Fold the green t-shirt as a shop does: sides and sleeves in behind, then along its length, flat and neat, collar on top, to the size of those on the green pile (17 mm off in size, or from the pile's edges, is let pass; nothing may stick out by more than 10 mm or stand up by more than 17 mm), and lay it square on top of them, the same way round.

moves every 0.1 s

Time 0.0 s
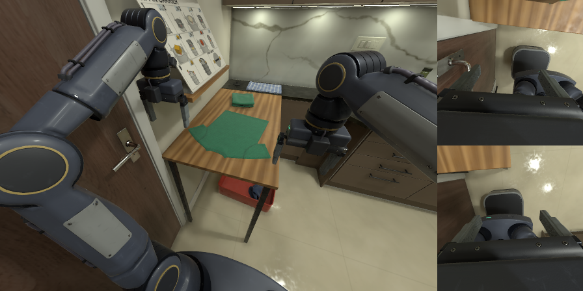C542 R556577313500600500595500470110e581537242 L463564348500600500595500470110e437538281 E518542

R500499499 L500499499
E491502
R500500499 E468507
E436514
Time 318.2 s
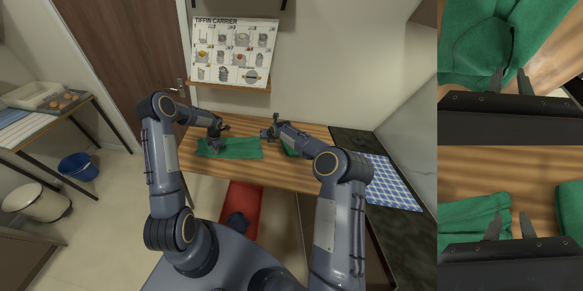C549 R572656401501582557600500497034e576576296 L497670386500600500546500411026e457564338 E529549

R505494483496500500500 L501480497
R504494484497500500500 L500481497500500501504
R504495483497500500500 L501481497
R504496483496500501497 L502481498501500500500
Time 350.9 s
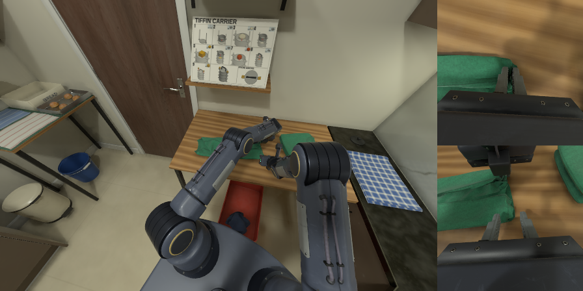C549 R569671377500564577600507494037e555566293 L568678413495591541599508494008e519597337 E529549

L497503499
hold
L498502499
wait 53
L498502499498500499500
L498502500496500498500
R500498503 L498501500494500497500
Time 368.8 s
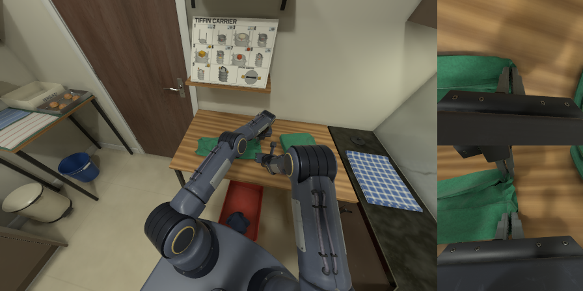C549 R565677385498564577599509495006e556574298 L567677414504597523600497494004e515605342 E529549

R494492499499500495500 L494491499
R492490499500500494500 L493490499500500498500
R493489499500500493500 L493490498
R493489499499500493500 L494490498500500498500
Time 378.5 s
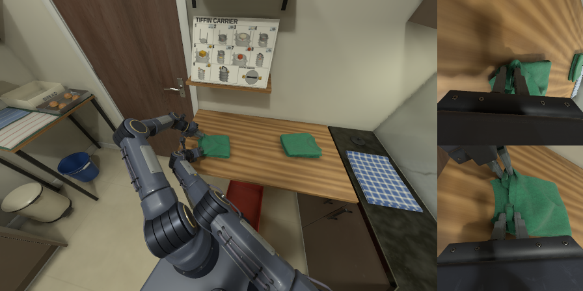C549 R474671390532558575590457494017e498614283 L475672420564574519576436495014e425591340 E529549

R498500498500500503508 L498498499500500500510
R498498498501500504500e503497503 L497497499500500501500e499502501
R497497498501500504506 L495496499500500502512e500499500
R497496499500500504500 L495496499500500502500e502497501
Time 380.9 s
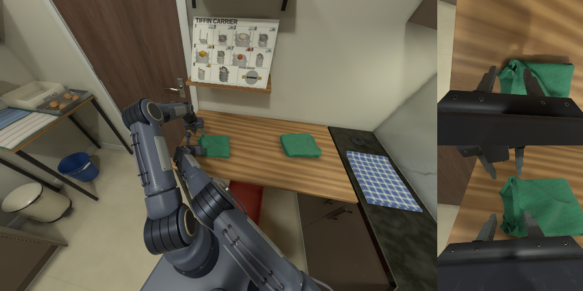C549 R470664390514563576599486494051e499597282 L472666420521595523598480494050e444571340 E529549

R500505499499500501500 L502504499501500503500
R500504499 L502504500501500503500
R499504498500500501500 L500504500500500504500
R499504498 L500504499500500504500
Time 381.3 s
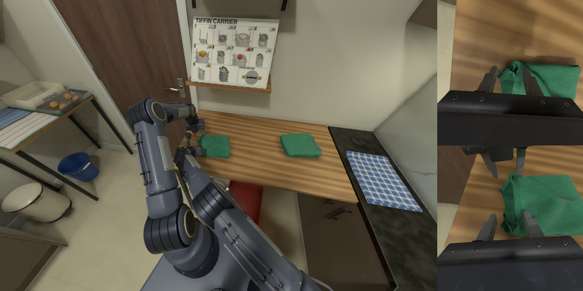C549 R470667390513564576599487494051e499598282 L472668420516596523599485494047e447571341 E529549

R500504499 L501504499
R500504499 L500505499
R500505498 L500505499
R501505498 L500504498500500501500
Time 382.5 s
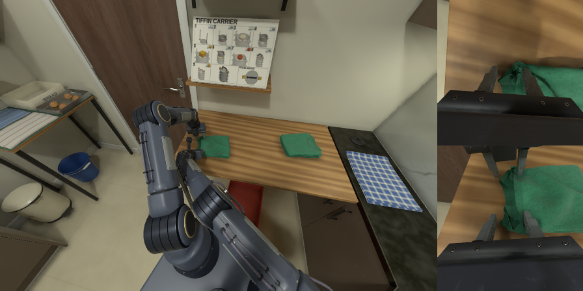C549 R470674390513564576599487494051e498604283 L472676420513596523599488494047e449574343 E529549

R500505498 L500504499
R501505498 L500504499
R501504499 L500504499
R501504499 L500505498
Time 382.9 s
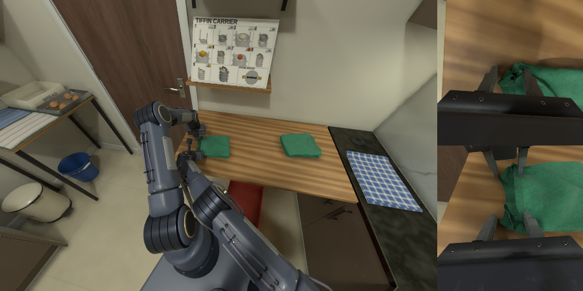C549 R470676390513564576599487494051e498606284 L472678420513596523599488494047e449576344 E529549

R501505498 L500506498
R501499499 L500499499
R500498499
hold
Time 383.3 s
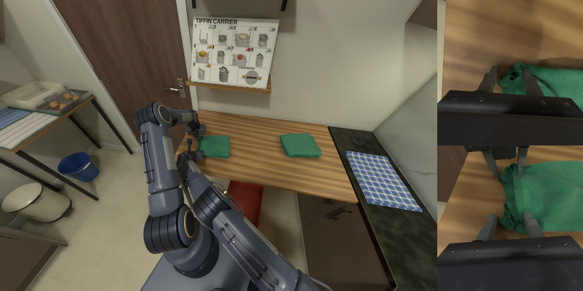C549 R470677390513564576599487494051e498606284 L472678420514596523599487494047e449576344 E529549

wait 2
R501499499
hold
R501500499 L501500498
R500500499500500501493 L501500498500500500495
R501501498500500500500 L501501499
R502501498500500499490 L501501499500500499490
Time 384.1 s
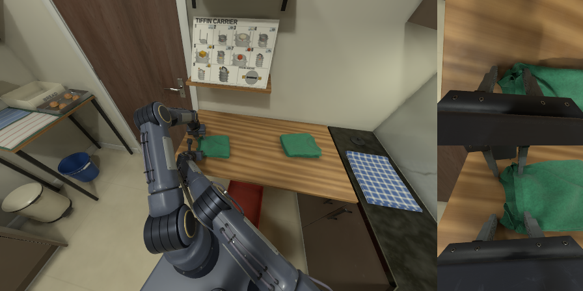C549 R470677390513564576599487494051e498606284 L472678420514596523599487494047e448576344 E529549

L502501498
R503500499500500499490 L503501498500500499488
R504501499 L504501498500500499500
R503502498499500498494 L503501498500500499494
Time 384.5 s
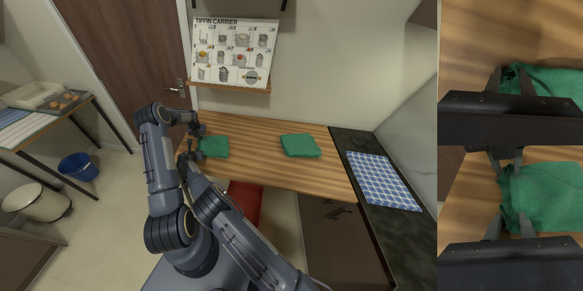C549 R471677390514563576599485494033e498606284 L473678420516596523599485494032e448576344 E529549

R504501498 L504501498500500498500
R504501498500500498494 L503502498500500498495
R505501498500500497500 L504501498500500497500
R504502498499500497494 L503501498499500497494
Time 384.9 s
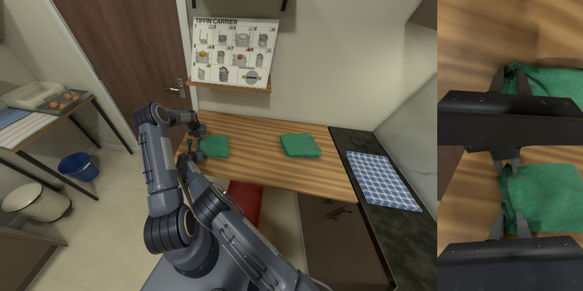C549 R472677390516563576598482494022e498606284 L474678420519595524598481494022e446577344 E529549

R504502499499500497500 L504501498499500497500
R504502499499500497494 L504502498500500497494
R505501498500500497500 L504501498500500497500
R505501498500501497495 L504501498500500498495
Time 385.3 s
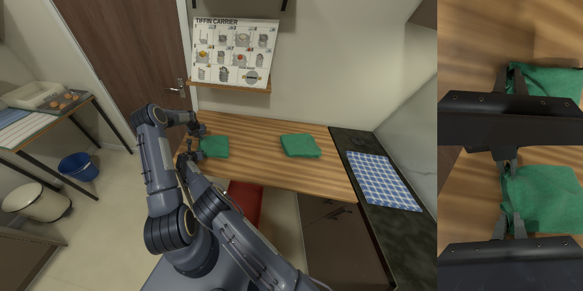C549 R473677390519562576597477495013e498607284 L475678420524594523597477495012e445578344 E529549

R505501498 L505501498
R505502498 L505501498500501499500
R505502498499500500500 L504501498
L503501498
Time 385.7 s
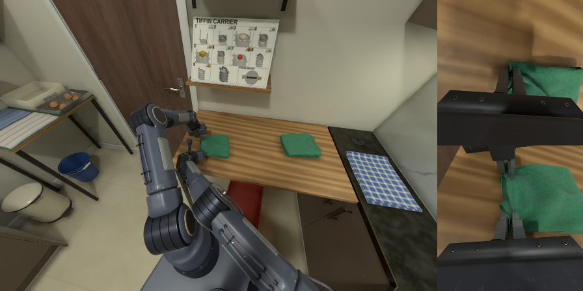C549 R474676390520562576597476494009e498607284 L476678420525594523597475494007e444578344 E529549

R503501498
hold
R502502498
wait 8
L502502498
hold
L502501498
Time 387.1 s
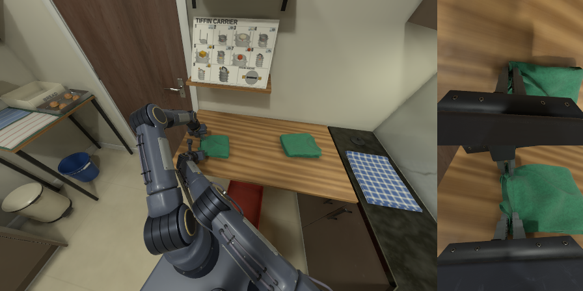C549 R475676390520562576597476494009e498606283 L477678420525594523597475494007e444578344 E529549

hold
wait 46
R503498498 L503497498499500500500
R504493498 L504493498499500499500
R504489498500500499500 L504488499
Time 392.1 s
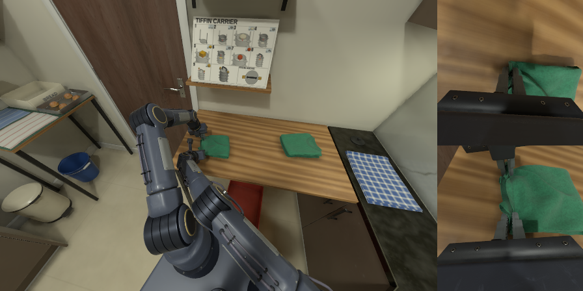C549 R476675389520563575597476494008e498604283 L477676420526594522597475494006e445577344 E529549

R504485498500500498500 L504485499500500498495
R506484498 L506483498500500497500
R506483499 L507483498500500497500
R508484498500500499500 L508483499500500497500
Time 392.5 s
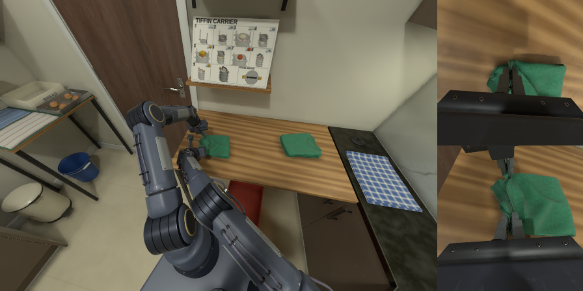C549 R478668389521562575596474494008e498599282 L480669420530593522595471494004e444574342 E529549

R509484498 L509484498500500497500
R509485498 L509485498500500497500
R509486498500501499500 L510486498500500497500
R509488498 L508489499
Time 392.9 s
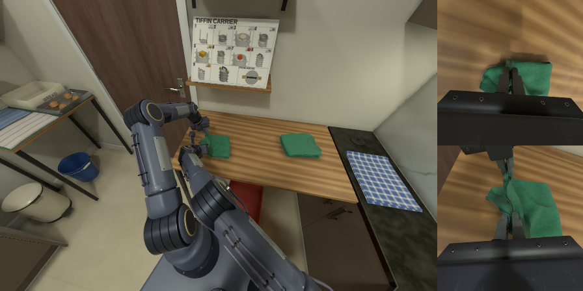C549 R481662389523562575596472494008e499593281 L484663419533592522594467494004e444572340 E529549

R507491498 L507491498500500499500
R504494499 L504494498500500499500
hold
hold
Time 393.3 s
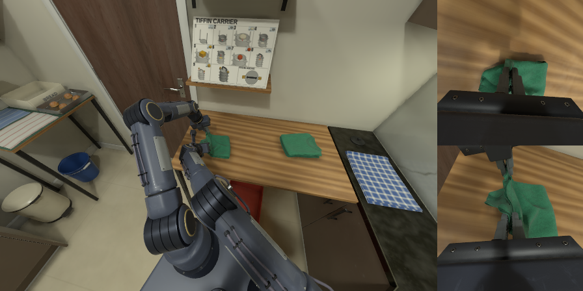C549 R483661389523562575596472494008e500590281 L485662419534591522594466494004e444571340 E529549

hold
R501499498
hold
R498501498501499500500 L497501499
R494503499 L494504499
R492507499 L492507500501499501500
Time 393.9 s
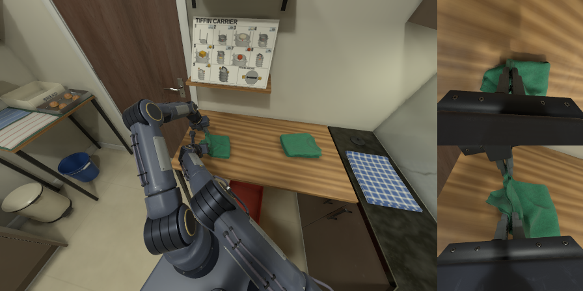C549 R481662389522562576596472494008e499591280 L483663420534591522594466495004e444572340 E529549

R492509499500500501500 L492509500501500502500
R492512499 L492512499500500503500
R492513499 L492513499500500503500
R493514499500500501500 L493514499500500503500
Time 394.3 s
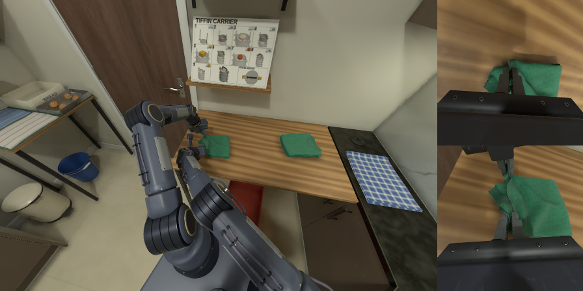C549 R477668389522562575596473494008e498597282 L480669420530593522595470495004e444574341 E529549

R494514499 L493513499501500504500
R494514498500500501500 L494513499501500505500
R495512498501499502500 L495512499500500505500
R496510499 L496510499500500504500
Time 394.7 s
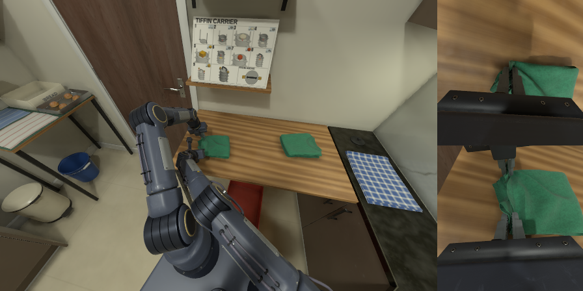C549 R475674389520562576597475495008e498603282 L477675420524594523597476494004e445576343 E529549

R498509499500500501500 L497508499501500504510
R499505498 L498504499501500502508
R500501498 L497501499500500501522
L495499499500500501500
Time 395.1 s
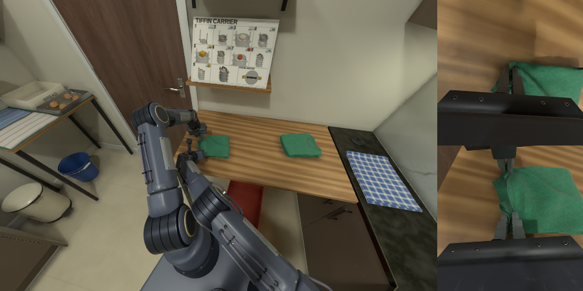C549 R474675389520562576597476495008e498605283 L475677420522595523598479494012e446576344 E529549

L495498498500500502536
L495497498500500502500
L496496498500500502532
L496495498500500503500
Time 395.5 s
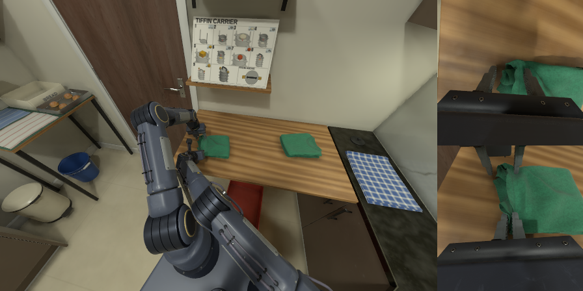C549 R474676389520562576597476495008e498605283 L473676420519596523598482494054e447575343 E529549

L497493498500500503504
L498492498
L500491498501500501500
L501491498
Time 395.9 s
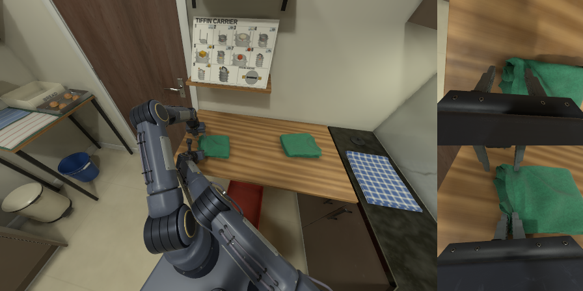C549 R474676389520562576597476495008e498605283 L472673419516596524599485494055e448573342 E529549

L501489498500500502500
L500488497500500502503
L501488497
L501491497500500501500
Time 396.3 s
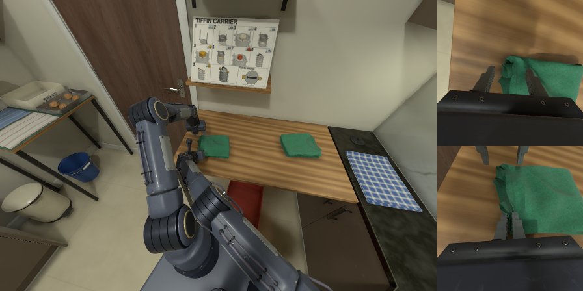C549 R474675389520562576597476495008e498605283 L473669419514596524599487494058e448570341 E529549

L501492498
hold
hold
L500499499
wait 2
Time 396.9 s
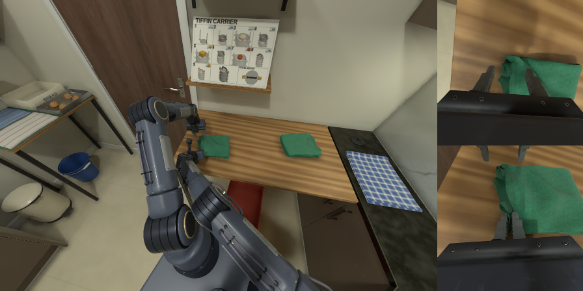C549 R474676389520562576597476495008e498605283 L473667419514596523599487494058e449569340 E529549

L501500497499500498500
L502500495497501495500
L503500493496501493500
L504501493496501491500
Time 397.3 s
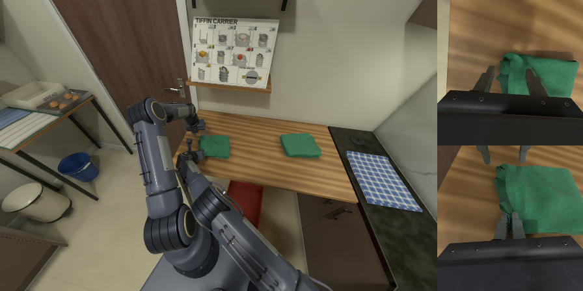C549 R474676389520562576597476495008e498605283 L473668417520596520598481494058e446570340 E529549

L504501492495502490500
L504501492494502489500
L505501491494502489500
L504501491494502489500
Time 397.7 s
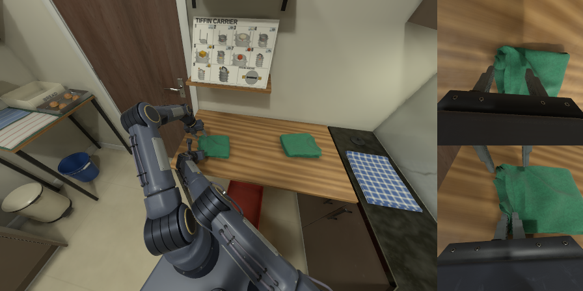C549 R474676389520562576597476495008e498605283 L475669414536593511593465494058e440575341 E529549

L504500491495502489500
L504500491495502489500
L504500492495502490500
L504500493495502491500
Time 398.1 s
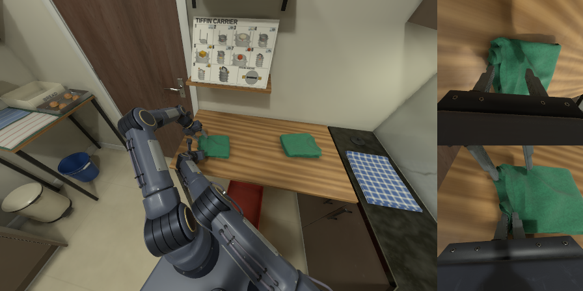C549 R474676389520562576597476495008e498605283 L477669411550586502586450494058e435581341 E529549

L503500493496502492500
L502500494497501493500
hold
L501499498
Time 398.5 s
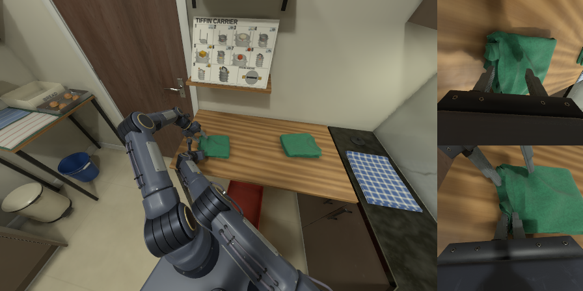C549 R474676389520562576597476495008e498605283 L477670409558581497581442496058e432585342 E529549

hold
hold
hold
L501501499
L501504498499501500500
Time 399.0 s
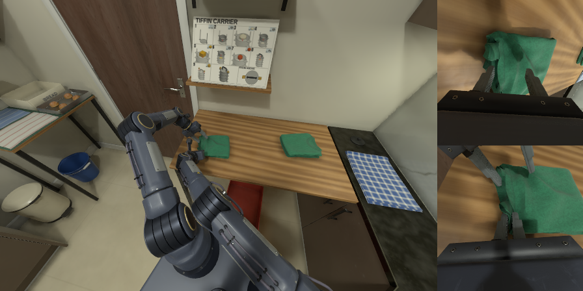C549 R474675389520562576597476495008e498605283 L478670409558581497581442496058e432585342 E529549

L501505498
L501505498
L501505498
L500505498
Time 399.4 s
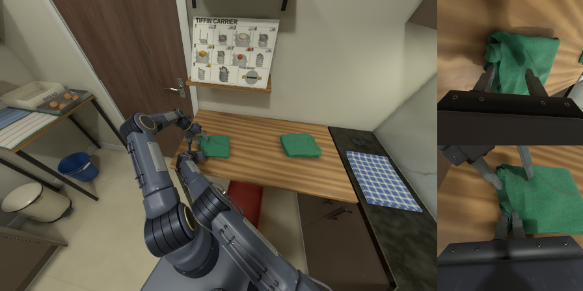C549 R474676389520562576597476495008e498605283 L478673409558581496581441495058e433587343 E529549

L500504499
L501504499
L500499499
hold
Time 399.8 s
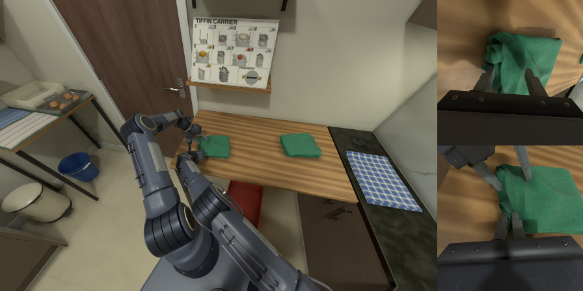C549 R474676389520562576597476495008e498605283 L478673409558581496581442495057e433587343 E529549

R501499499 L501499499
L501499498
hold
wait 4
L501500499
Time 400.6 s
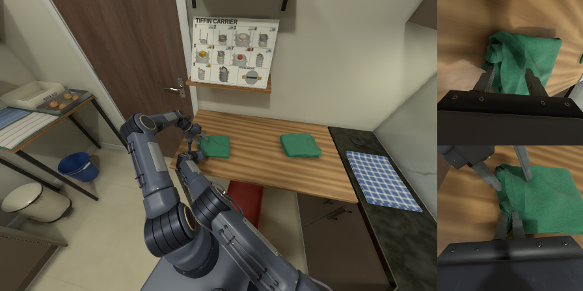C549 R474675389520562576597476495008e498605283 L478673409558581496581442495057e433587343 E529549

L501500500
L501500501
L500500502
L500500503
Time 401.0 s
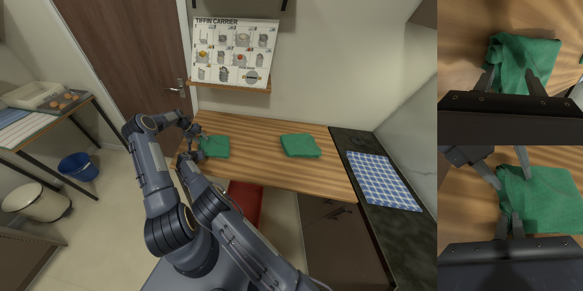C549 R474675389520562576597476495008e498605283 L478673410558581496581442496057e433588344 E529549

L500500503
L501500502
L501500502
L500500502
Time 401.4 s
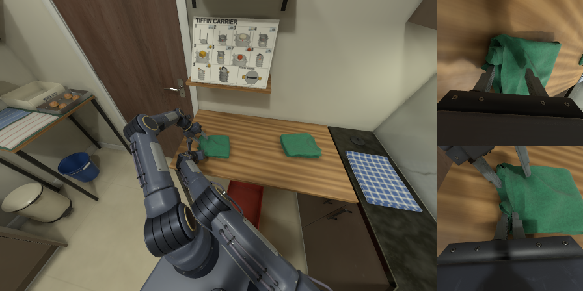C549 R474675389520562576597476495008e498605283 L478673411558581496581442495057e434589344 E529549

L500500502
hold
hold
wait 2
L499496499
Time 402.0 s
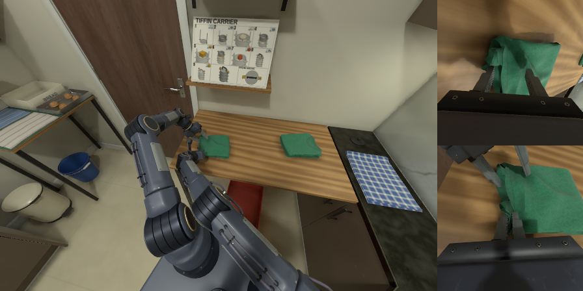C549 R474675389520562576597476495008e498605283 L478673412558581496581442495057e434590345 E529549

L498493500
L497492500
L497491499
L498493500502499502500
